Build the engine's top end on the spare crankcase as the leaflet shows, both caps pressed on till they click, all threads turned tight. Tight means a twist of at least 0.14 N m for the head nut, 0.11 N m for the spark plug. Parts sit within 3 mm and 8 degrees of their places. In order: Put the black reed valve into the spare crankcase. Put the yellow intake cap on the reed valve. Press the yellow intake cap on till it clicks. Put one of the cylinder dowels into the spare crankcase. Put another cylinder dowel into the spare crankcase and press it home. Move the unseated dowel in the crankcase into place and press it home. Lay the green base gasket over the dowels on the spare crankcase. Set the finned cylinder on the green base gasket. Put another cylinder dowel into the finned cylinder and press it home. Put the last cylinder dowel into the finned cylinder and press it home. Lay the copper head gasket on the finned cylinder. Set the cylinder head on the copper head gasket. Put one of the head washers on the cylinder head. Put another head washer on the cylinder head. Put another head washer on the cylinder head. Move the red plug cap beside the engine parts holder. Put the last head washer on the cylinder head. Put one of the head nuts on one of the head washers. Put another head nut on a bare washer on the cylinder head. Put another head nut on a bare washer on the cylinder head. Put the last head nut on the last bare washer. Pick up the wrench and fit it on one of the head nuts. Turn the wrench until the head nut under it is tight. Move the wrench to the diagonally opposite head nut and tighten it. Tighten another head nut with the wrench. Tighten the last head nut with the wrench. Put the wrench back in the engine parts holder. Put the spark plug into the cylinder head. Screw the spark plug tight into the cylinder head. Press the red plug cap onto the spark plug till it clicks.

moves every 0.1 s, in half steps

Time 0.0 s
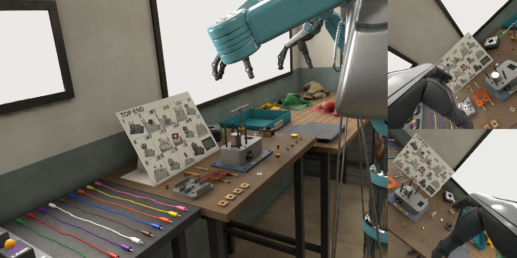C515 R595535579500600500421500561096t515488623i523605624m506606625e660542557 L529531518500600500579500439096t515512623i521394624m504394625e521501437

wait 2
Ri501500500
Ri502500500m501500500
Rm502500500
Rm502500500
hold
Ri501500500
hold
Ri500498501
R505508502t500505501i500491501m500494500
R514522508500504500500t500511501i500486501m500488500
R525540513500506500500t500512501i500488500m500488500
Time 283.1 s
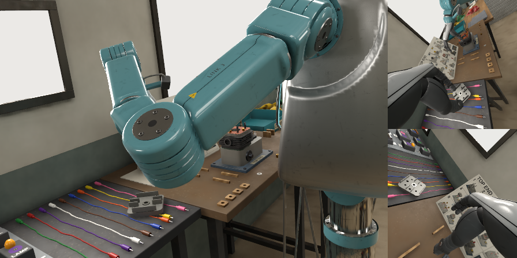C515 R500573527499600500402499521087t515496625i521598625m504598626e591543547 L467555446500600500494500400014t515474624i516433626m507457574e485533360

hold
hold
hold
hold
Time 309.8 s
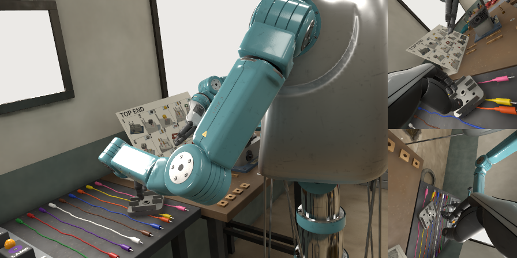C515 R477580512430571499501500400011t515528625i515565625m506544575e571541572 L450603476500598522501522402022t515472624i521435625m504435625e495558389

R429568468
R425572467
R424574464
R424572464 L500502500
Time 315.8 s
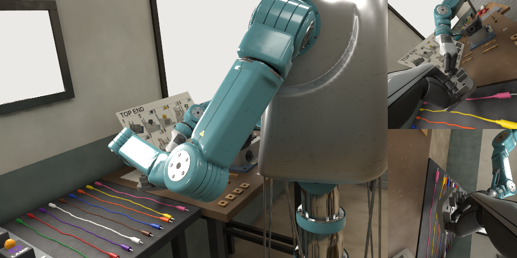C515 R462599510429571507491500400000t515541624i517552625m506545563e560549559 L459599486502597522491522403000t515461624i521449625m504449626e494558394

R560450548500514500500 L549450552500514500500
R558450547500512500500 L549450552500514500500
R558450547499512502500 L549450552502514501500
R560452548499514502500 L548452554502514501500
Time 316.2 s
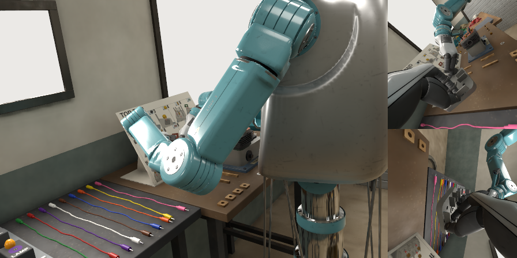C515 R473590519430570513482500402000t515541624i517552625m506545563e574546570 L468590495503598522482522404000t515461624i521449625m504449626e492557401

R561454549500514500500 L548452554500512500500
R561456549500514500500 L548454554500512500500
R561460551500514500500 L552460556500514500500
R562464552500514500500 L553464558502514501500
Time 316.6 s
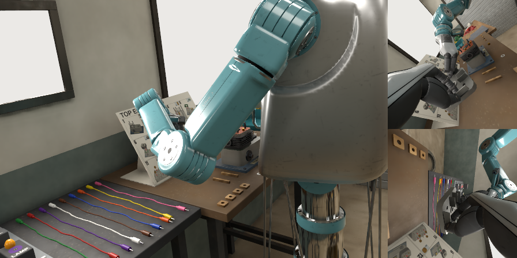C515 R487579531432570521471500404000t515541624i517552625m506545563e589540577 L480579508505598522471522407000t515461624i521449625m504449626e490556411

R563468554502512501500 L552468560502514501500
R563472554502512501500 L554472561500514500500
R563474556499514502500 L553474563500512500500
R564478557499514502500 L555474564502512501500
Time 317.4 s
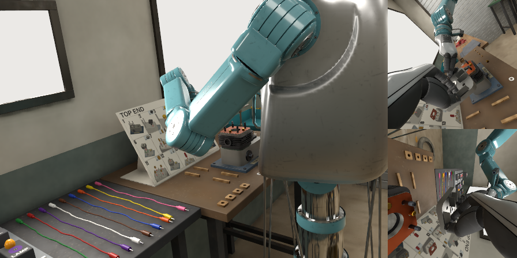C515 R515570555437569535452500412000t515541624i517552625m506545563e619512584 L503570534509597521453522414000t515461624i521449625m504449626e492550437

R553498539502510501500 L546496544502510501500e500476539
R547498532500508500500 L544498539502510501500e496472533
R547500532500508500500 L543498536500508500500e496470533
R550500531500508500500 L542498538501508498500e499470537
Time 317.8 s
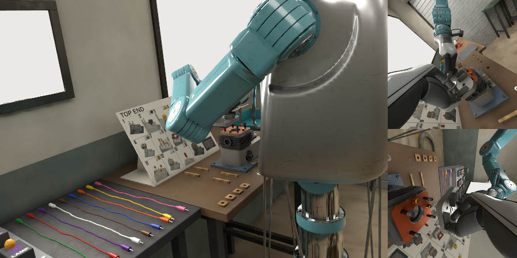C515 R526570563439569539447501415000t515541624i517552625m506545563e625496583 L513570542510598520447522418000t515461624i521449624m504449626e492545445

R549500533500510500500 L544500539503508499500e501468538
R549500533500510500500 L544498539502510501500e503464538
R546502529499510502500 L540500538502508501500e506464540
R533514519 L528510526500506500500e508478527
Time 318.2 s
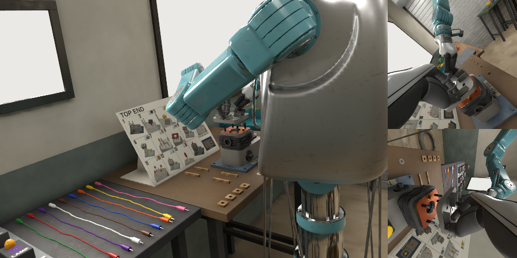C515 R536570570441569543441500419000t515541624i517552625m506545563e635493577 L522570550511597520442522422000t515461624i521449624m504449626e493538453

R516520509 L514518513e505490513
R503516503 L505514504
hold
hold
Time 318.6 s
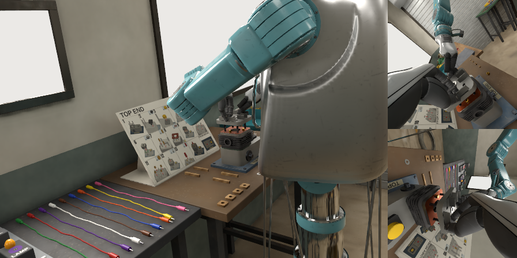C515 R538573571441568543440500420000t515541624i517552625m506545563e637496576 L523573552511597520441522423000t515461624i521449624m504449626e494536455

R501500498
R501506498498502499500 L500504500498500499500
R500510500497502497500 L499510502497502497500e499492506
R498508499497502497500
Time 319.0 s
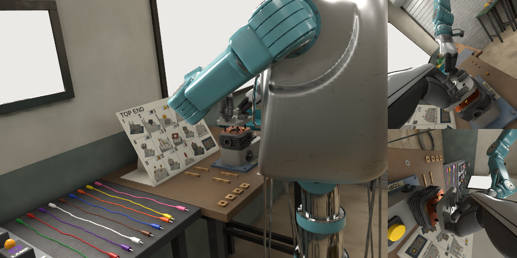C515 R539574571443570543440499420000t515541624i517552625m506545563e637496576 L524574552512598518441522423000t515461624i521449624m504449626e494536456

R498504499
hold
hold
hold
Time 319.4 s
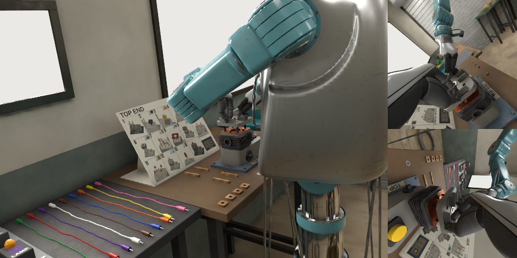C515 R539574571443570543439499421000t515541624i517552625m506545563e636496576 L524574552513597518440522423000t515461624i521449624m504449626e494535456

R499502497 L500504500500498500500
R499506497 L501508498e496498498
R501508498502498501500 L503508499e494494499
R500508500 L500508500e494494499
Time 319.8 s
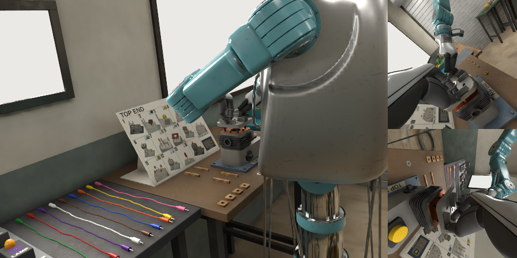C515 R539575571443570543440500420000t515541624i517552625m506545563e636497576 L524575552513598518441522422000t515461624i521449624m504449626e493535455

Le497498501
hold
R499500497 L500498500
hold
hold
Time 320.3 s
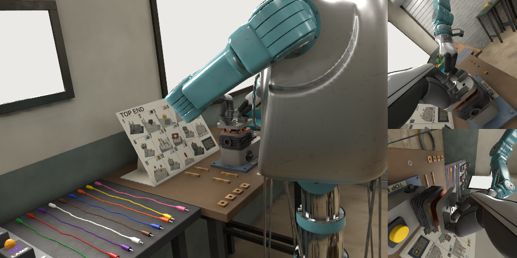C515 R538576571443570543440500420000t515541624i517552625m506545563e636498577 L524576552513598518441522422000t515461624i521449624m504449626e493535455

R500508500498500499500 L502506501
R501516498 L502512501e498494505
R501512498 L502510501
R501504498
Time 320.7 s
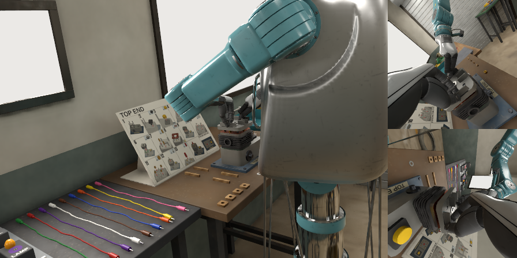C515 R539578571443571542440499420000t515541624i517552625m506545563e636500577 L524578552513598518441522422000t515461624i521449624m504449626e492534456

L500500500
hold
hold
R498504499 L500504500
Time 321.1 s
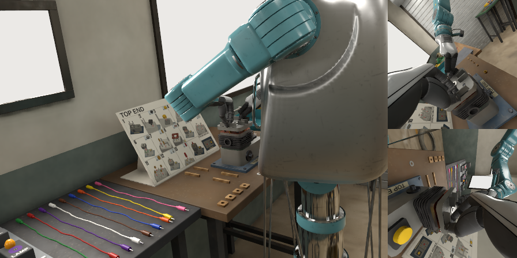C515 R539579571443570542440499420000t515541624i517552625m506545563e636500577 L524578552513598518441522422000t515461624i521449624m504449626e493534456

R498508499 L500508500501500498500e500498500
R499510497503500499500 L500510500e497496501
R501510498 L500510500e497494503
R501512498 L500512500e498496504
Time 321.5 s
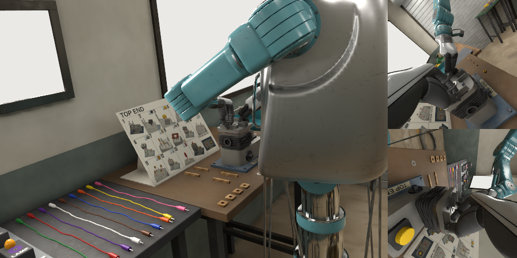C515 R539581571444570543440500420000t515541624i517552625m506545563e635501577 L524581552513597518441523423000t515461624i521449624m504449626e492534456

R500510500 L500510500e498496504
hold
R501504498
hold
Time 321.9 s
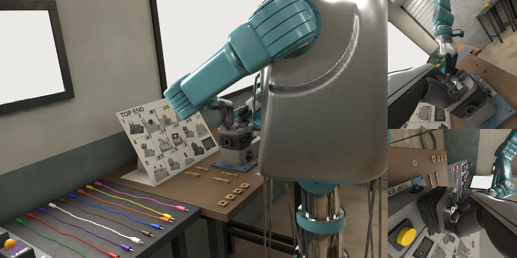C515 R538581571443570543440500420000t515540624i517552625m506545563e635502577 L524581552513597519441523423000t515461624i521449624m504449625e492533456

hold
Rt501516494i503486494 Lt501484494i500507497m500507496
Rt500505498i501495498 Lt500495498i500502499m500503499e497492503
R501504498t500499500i499500500 Lt500501500i500499500m500499500
Rt499499500i499502500 L499504502t500501500i499499500
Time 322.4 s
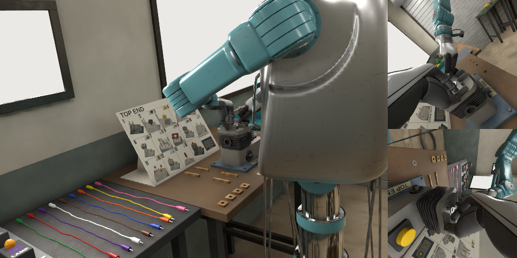C515 R538581571443570543440500420000t515538624i517552625m506545563e635502577 L524581552513597519441523423000t515463624i521448625m504448626e491532456

Rt500499500i499503500 Lt500501500i500498500m500498500
R501500503t500499500i499503500 L500500500t500502500i500497500m500497500
R501484503t500495499i499507500m500500502 L500484500t500505500i500494500m500492500e488486501
R501468503498502499500t500493500i499510501 L498466499t500509500i500492501m500489500e482474501
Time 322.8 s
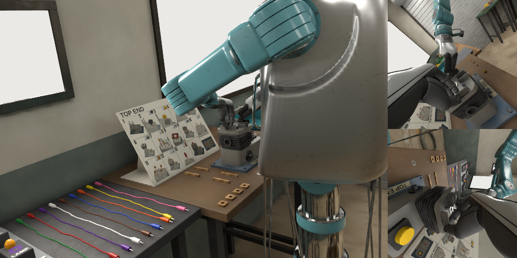C515 R539579571443570543440500420001t515535624i516557625m507545564e635501577 L524579552513597519441523422008t515466624i521443625m504443625e491531456

R503466503495504496500t500494500i499508501m500499507 L493456495497496501500t500506500i500493501m500492500
R504468506490508493500m500497506 L491456490496490500500t500502500i500495501
R505474509487512490500m500499507 L487464481495486502500
R505478509483516488500m500500505 L483478469495482502500
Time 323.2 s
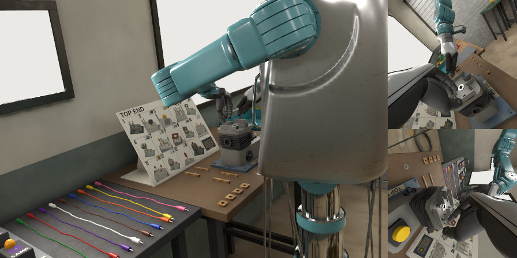C515 R540573572450577541434498425008t515530624i515563626m507543571e634492578 L521571549511598517447520418018t515470624i521437626m504437626e485525454

R507480510480518485500 L482492453493480501500e461492454
R508480512477518483500 L480502432490474502500e458498442
R508480512475520482500 L475508417490468502500
R507480514477520483500 L473512412488466501500
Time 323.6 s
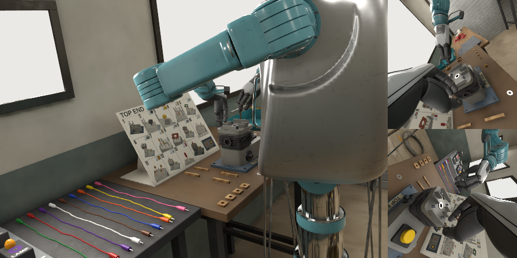C515 R542570574466588533424495435008t515530624i515563626m507543574e628480579 L516572534506599513464514408018t515470624i521437626m504437626e476523442

R507480514477520483500m500500501 L474514410488464501500
R509480515477520483500 L474512410488464503500
R509480515475520482500 L476512411488466503500
R509480515475520482500 L476512415488468503500
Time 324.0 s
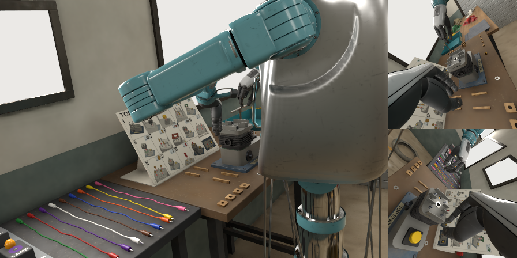C515 R545566577482596520415494448008t515530624i515563626m507543574e621468578 L511574515502600505489505401018t515470624i521437626m504437626e471526427

R509480515478520481500 L479510425488472501500
R509482515478520481500 L481508444491478500500
R509482515477520483500 L488506462495484502500
R507484514480518487500 L495504482
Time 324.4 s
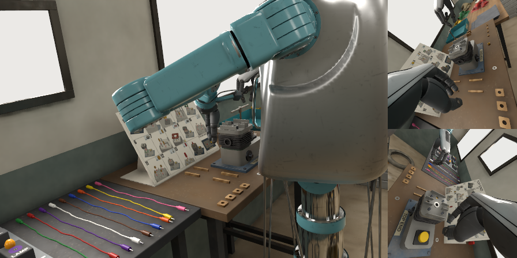C515 R547563579495600507408498460008t515530624i515563626m507543574e612459576 L507576505500600501503501400018t515470624i521437626m504437626e470528417

R506488511485514489500e466474492
R504494506492506494500 L500500500
hold
hold
R500500500500500500500
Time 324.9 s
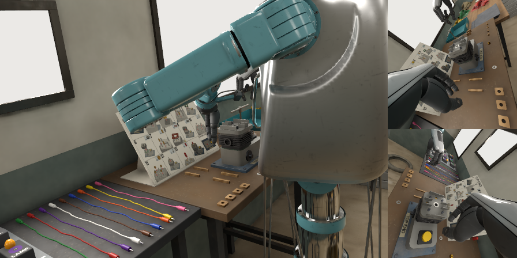C515 R548561580500600500406500466008t515530624i515563626m507543574e608455575 L507576504500600500503500400018t515470624i521437626m504437626e470528417

R500500500
hold
Re516510503
Re529518504
Re531522505 Le497492503
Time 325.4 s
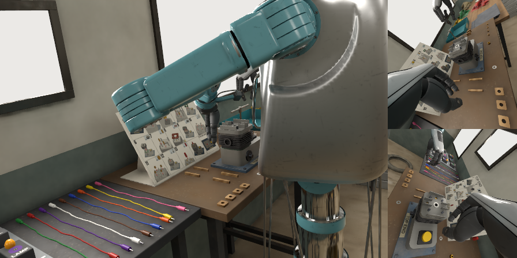C515 R548561580500600500406500466008t515530624i515563626m507543574e611457575 L507576504500600500503500400018t515470624i521437626m504437626e469528417

Re529522504
R500500500e529522504
Re529524504
Re529524504
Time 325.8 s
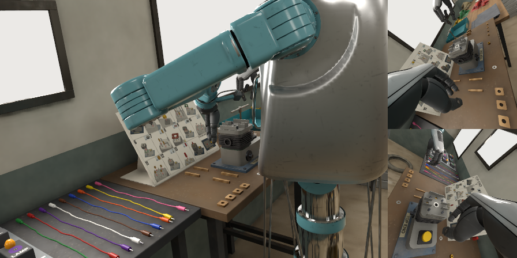C515 R548561580500600500406500466008t515530624i515563626m507543574e617462576 L507576504500600500503500400018t515470624i521437626m504437626e469527417

Re529526504
Re529528504
Re527532503
Re530534502
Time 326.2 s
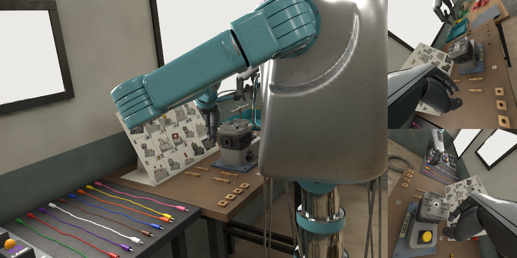C515 R548561580500600500406500466008t515530624i515563626m507543574e623468577 L507576504500600500503500400018t515470624i521437626m504437626e469527417

Re528536501
R500500500e528540501
Re526540501
Re526544501
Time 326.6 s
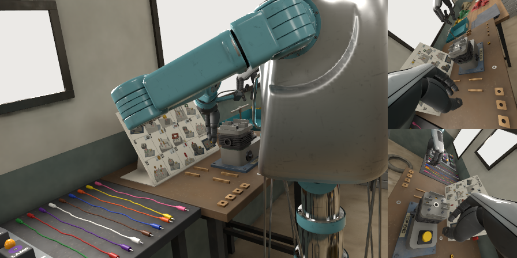C515 R548561580500600500406500466008t515530624i515563626m507543574e629476577 L507576504500600500503500400018t515470624i521437626m504437626e469527417

Re524544500
Re518542499
Re516538498
Re514534498
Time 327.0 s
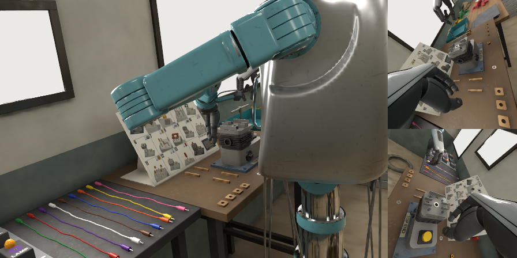C515 R548561580500600500406500466008t515530624i515563626m507543574e634485577 L507576504500600500503500400018t515470624i521437626m504437626e469527417

Re514534498
Re510536498
Re510532498
Re510532498
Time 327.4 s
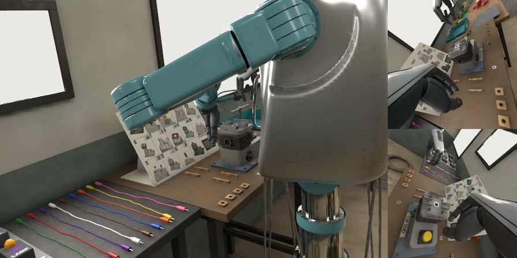C515 R548561580500600500406500466008t515530624i515563626m507543574e636492576 L507576504500600500503500400018t515470624i521437626m504437626e469527417

hold
hold
hold
hold
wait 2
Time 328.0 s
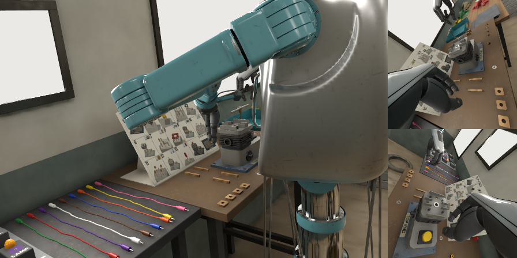C515 R548561580500600500406500466008t515530624i515563626m507543574e637494576 L507576504500600500503500400018t515470624i521437626m504437626e469527417

Re493484501
Re495474502
Re495474502
Re490472502
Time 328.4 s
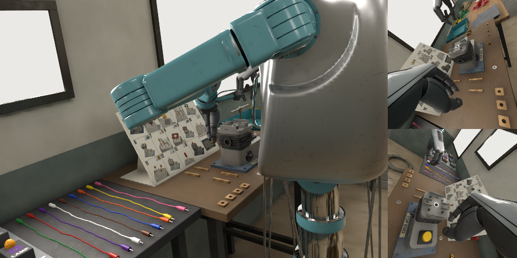C515 R548561580500600500406500466008t515530624i515563626m507543574e636490576 L507576504500600500503500400018t515470624i521437626m504437626e469527417

Re490474502
Re493476501
Re488474501
Re488472501
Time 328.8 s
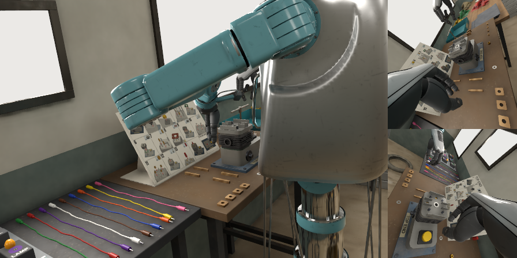C515 R548561580500600500406500466008t515530624i515563626m507543574e634485577 L507576504500600500503500400018t515470624i521437626m504437626e469527417

Re484468502
Re484470502
Re482470501
Re480466500
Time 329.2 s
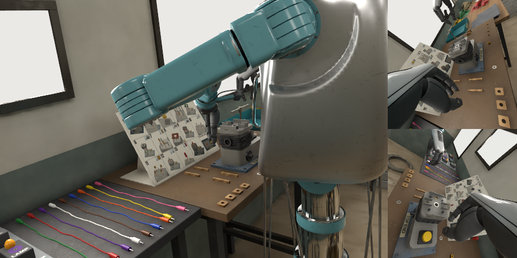C515 R548561580500600500406500466008t515530624i515563626m507543574e630478577 L507576504500600500503500400018t515470624i521437626m504437626e469527417

Re480468500
Re480470500
Re478472499
R493494495
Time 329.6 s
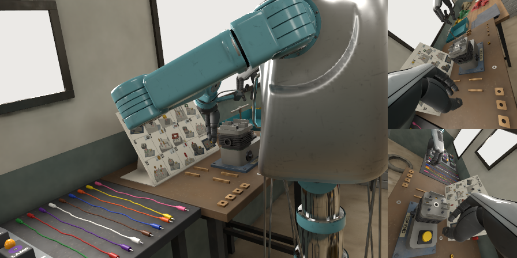C515 R548561580500600500406500466008t515530624i515563626m507543574e626471577 L507576504500600500503500400018t515470624i521437626m504437626e469527417

R483486488
R470474478
R459466469
R448456464
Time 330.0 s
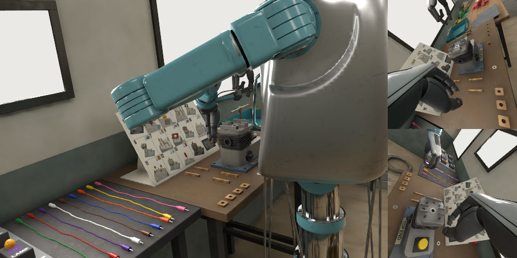C515 R542556576500600500406500466008t515530624i515563626m507543574e621467577 L507576504500600500503500400018t515470624i521437626m504437626e469527417

R440450458
R437448455
R438448453
R442450459
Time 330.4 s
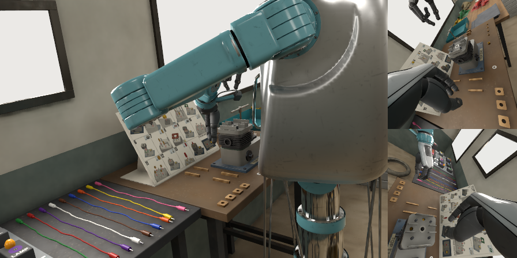C515 R529545567500600500406500466008t515530624i515563626m507543574e610457575 L507576504500600500503500400018t515470624i521437626m504437626e469527417

R450456465
R462466472
R472476479
R483486488
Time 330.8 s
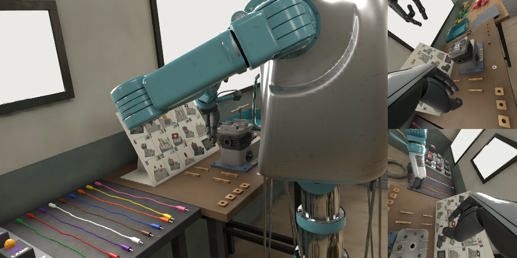C515 R521538560500600500406500466008t515530624i515563626m507543574e602450572 L507576504500600500503500400018t515470624i521437626m504437626e469527417

hold
hold
hold
R500500500
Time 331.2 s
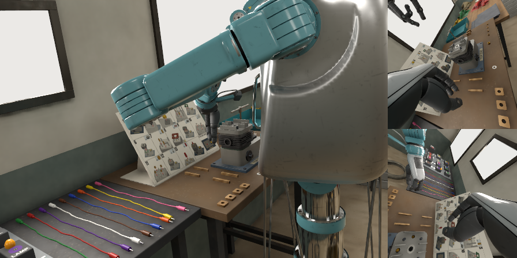C515 R520537560500600500406500466008t515530624i515563626m507543574e602450572 L507576504500600500503500400018t515470624i521437626m504437626e469527417

hold
R498498499499502502500
R494494499496502505500
R488488497493504510500e507504503
R482482496491508516500e512506503
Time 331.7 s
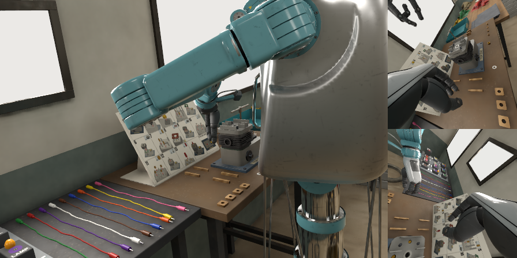C515 R518535560495600497405494468008t515530624i515563626m507543574e603451572 L507576504500600500503500400018t515470624i521437626m504437626e469527417

R477474498489510519500e517510505
R471468500485512524500e524520511
R469460506483516528500e527524512
R467456511483522529500e532528512
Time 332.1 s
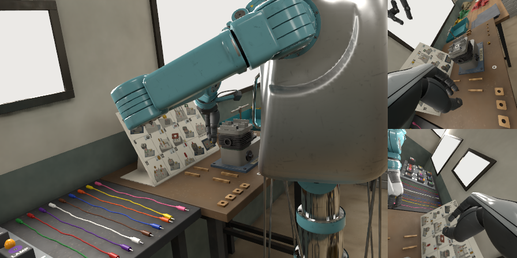C515 R511528560476596488406474480008t515530624i515563626m507543574e607454574 L507576504500600500503500400018t515470624i521437626m504437626e469527417

R468452519482526531500e534532513
R471454526482530531500e535538515
R476456535480534530500
R481462542480536526500e534548517
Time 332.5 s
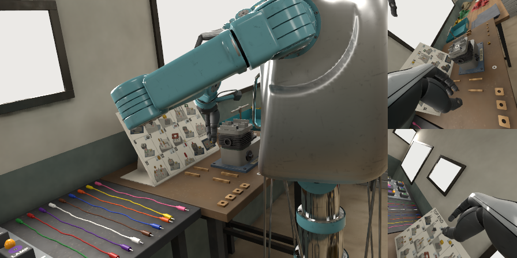C515 R504518566452586483412453506008t515530624i515563626m507543574e614461577 L507576504500600500503500400018t515470624i521437626m504437626e469527417

R488470547479538519500e532552516
R495482550477542512500e530558516
R502498549478540506500e528568517
R508514545479536497500e521576518
